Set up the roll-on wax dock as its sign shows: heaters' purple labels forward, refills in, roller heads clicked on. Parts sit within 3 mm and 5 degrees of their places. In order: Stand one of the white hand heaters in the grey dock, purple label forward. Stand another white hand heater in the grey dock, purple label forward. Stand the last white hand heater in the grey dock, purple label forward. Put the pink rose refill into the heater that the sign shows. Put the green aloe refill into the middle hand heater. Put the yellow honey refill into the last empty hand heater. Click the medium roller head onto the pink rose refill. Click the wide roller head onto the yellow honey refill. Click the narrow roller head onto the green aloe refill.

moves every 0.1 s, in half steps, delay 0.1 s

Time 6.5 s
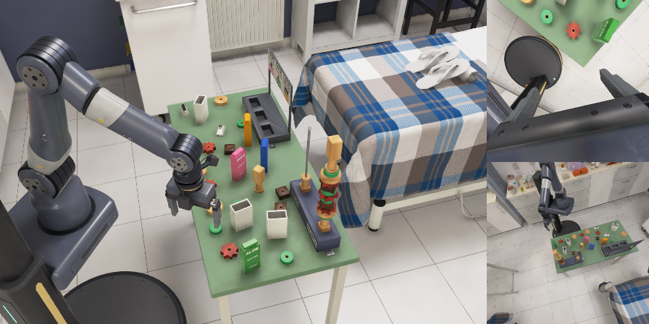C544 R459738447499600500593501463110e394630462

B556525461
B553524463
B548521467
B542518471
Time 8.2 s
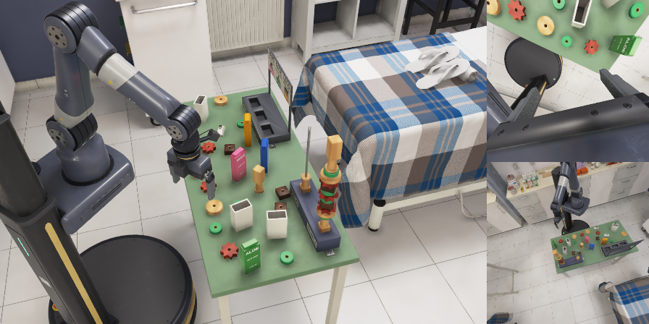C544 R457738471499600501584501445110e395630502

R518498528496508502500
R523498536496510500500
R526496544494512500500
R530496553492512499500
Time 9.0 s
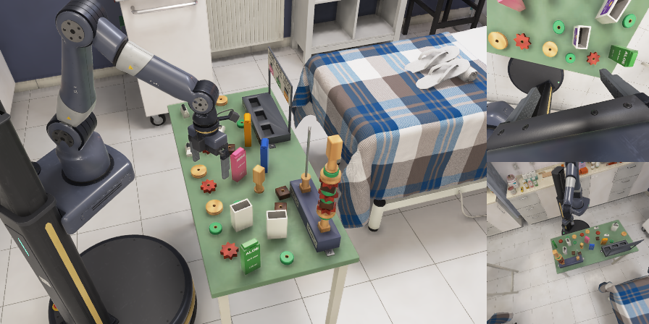C544 R468737492499599489572493431110e399631510

R532492595491520489500
R530490605489522487500
R525488610491524485500
R521488616493524483500
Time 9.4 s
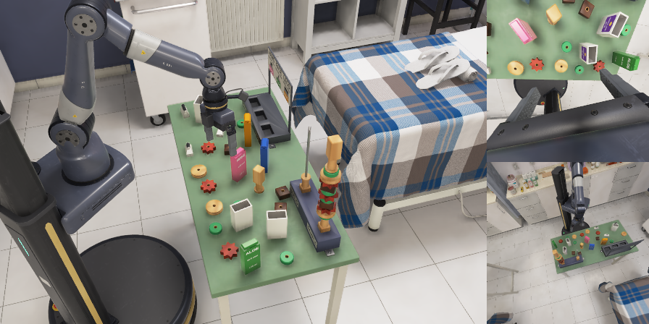C544 R475735513505598481559482422110e401631518

R512488621494522479500
R506488627496522478500
R500486628500524476500
R492486628504522474500
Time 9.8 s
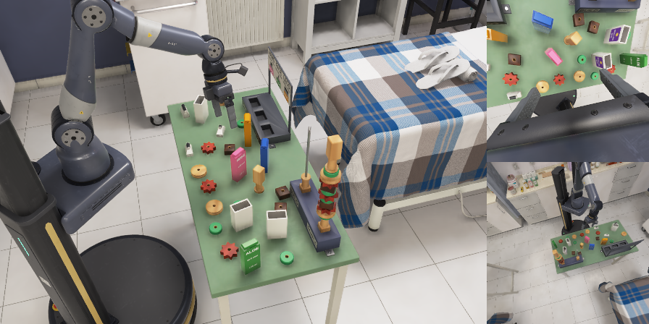C544 R477732540516595475542470414110e401632529

R483484633506522472500
R473484632508522473500
R466484628512520475500
R460484621514518475500
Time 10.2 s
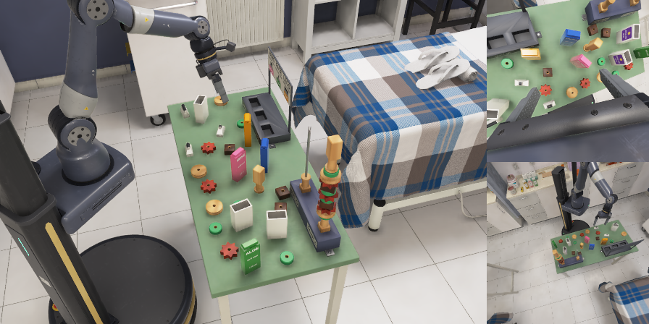C544 R473729569531592475521467408110e397632539

R457484615516518475500
R451484608520516478500
R448484600520514480500
R448486590520512482500
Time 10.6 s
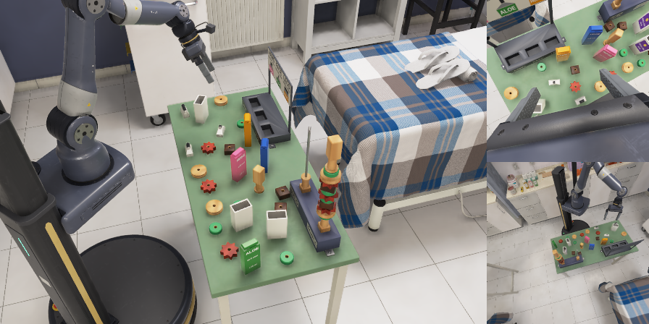C544 R463726594544588481504477403110e391633546

R449488580519510486500
R450488568519508488500
R453488560517508489500
R460490549515506491500
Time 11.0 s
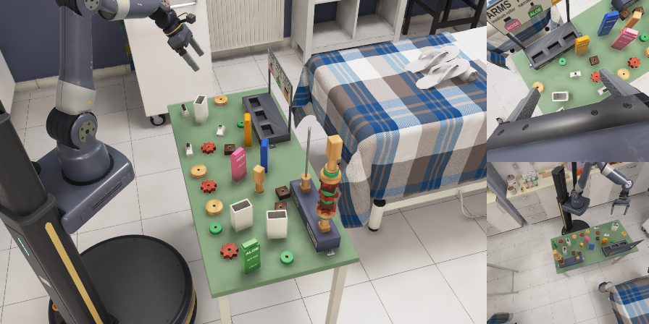C544 R453723609552585488495489401110e386633551

R465492539513504493500
R474492528510504495500
R483494517
R491498507504500500500
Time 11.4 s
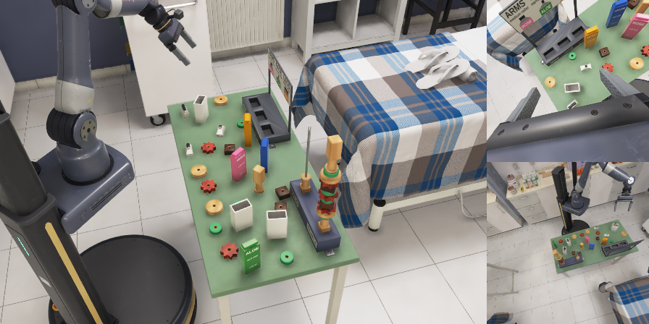C544 R445721619557582494490499400110e382633553

R498500502502500500500
hold
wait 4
R500498496
R500496494
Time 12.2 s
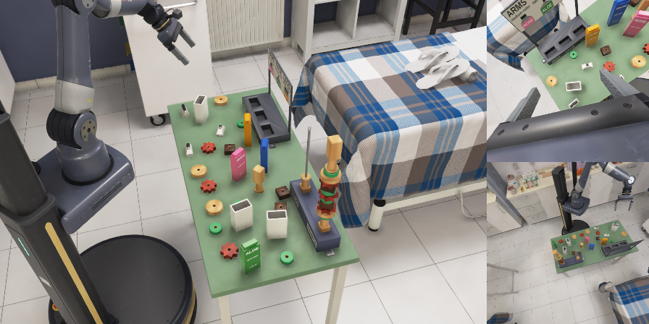C544 R444722620556582494490500400110e382633554

hold
hold
hold
R500524500500502502470
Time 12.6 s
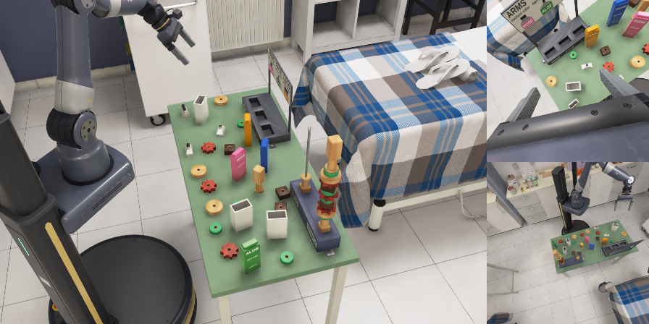C544 R444721619556582494490500400110e382633553

R502552504502504504500
R502580506502506506500
R502596506501510510500
R502608506501512512500
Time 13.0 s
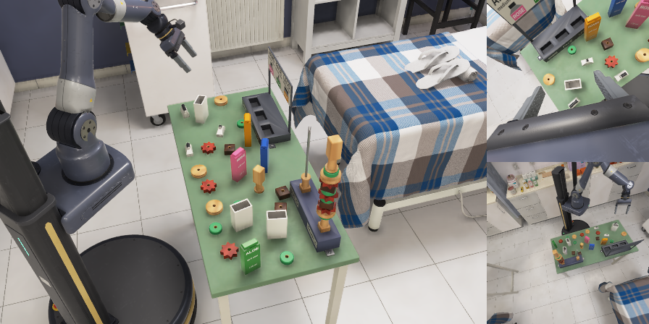C544 R444734620553584493486500401087e384636558

R501608508503512510500
R500604506503510510500
R500594506503508510500
R500576502503506508500
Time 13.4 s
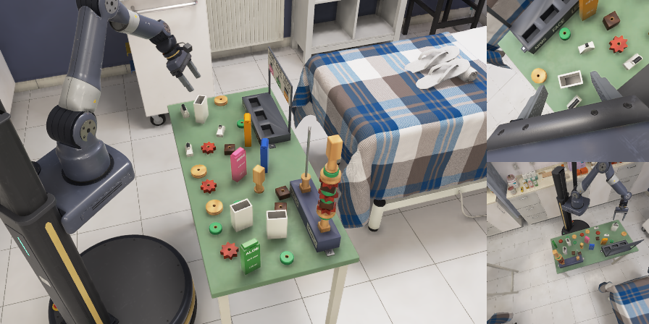C544 R444757622545589489478500402080e391646571

R500550500502504504500
R498524498
hold
hold
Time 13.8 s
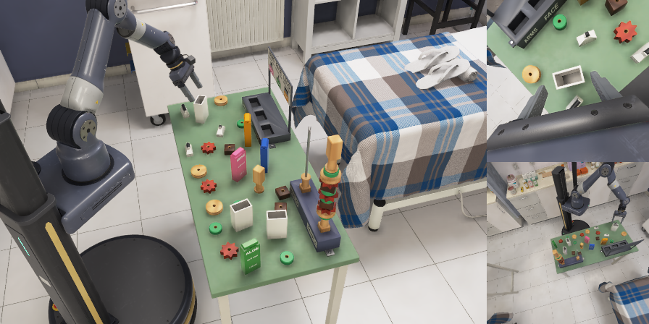C544 R444767622542590489475500403080e395652577

hold
hold
R510518495
R521540492
R521548492
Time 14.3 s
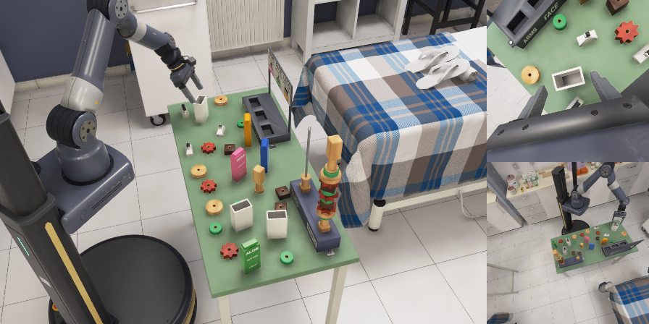C544 R445768622543590489475500403080e395653577

R514540495
R508530497
R504520496
R500508498
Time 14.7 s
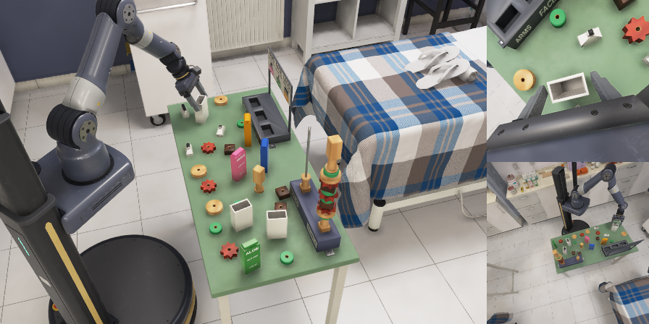C544 R448778621542590489475500403080e399658581

hold
hold
R500498498500500500476
hold
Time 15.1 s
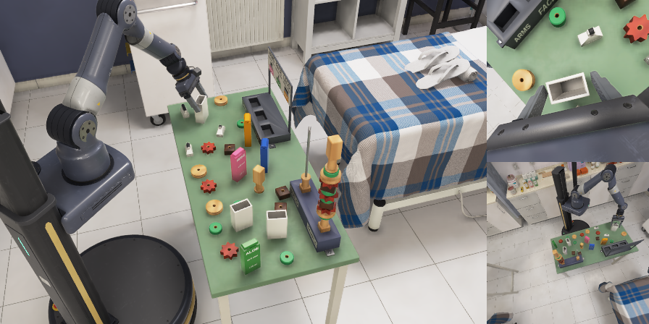C544 R448779621542590489475500403078e400659581

hold
hold
hold
hold
R498478498
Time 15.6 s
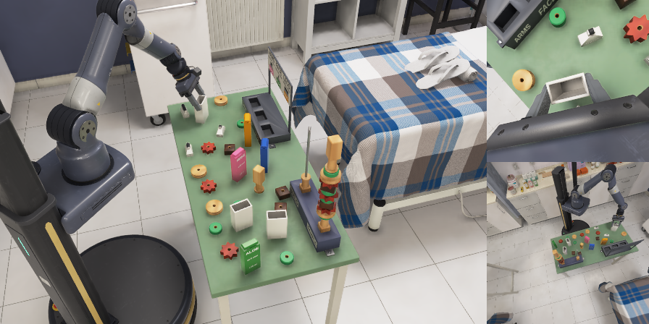C544 R448779621542590489475500403060e400659581

R504454498500498500500
R530440506500492500500
R561440513500484500500
R583452521502478500500
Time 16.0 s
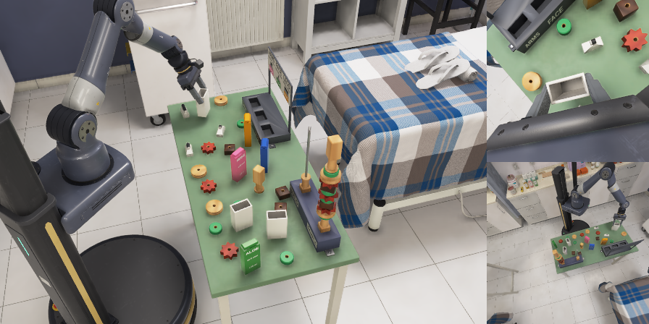C544 R453770622543590491480499402060e399655578

R595468522500474500500
R600478524500472498500
R600482524500472498500
R600486524500470498500
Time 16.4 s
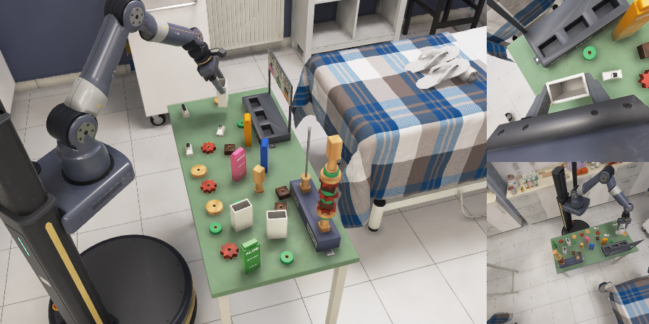C544 R473764628544590499499500400060e407657575

R600490524500472500500
R596496524502474500500
R587504521502478498500
R561514515500484498500
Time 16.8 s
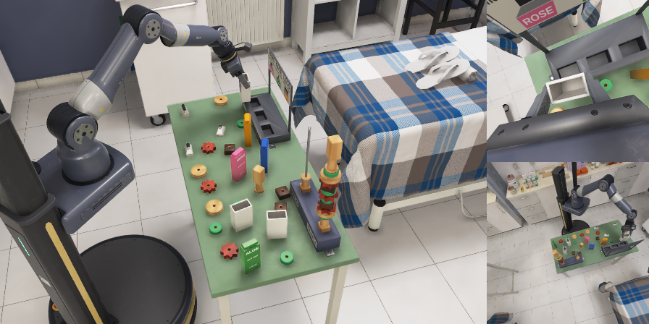C544 R492763633542590507517500401060e418667574

R533520509500490500500
R514514503500494500500
hold
hold
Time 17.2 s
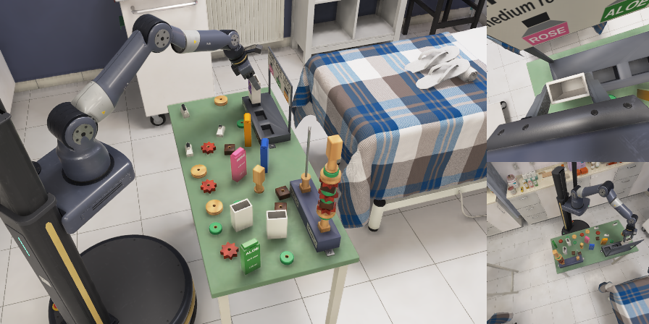C544 R502767636542590511526500403060e424675575

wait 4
R496496500
hold
hold
hold
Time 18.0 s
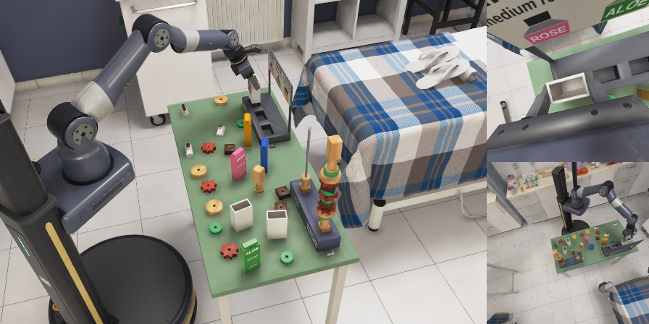C544 R501766636542590511526500403060e424675575

R500508500500500498500
R500518500
R498518500
R498512500
R498510500
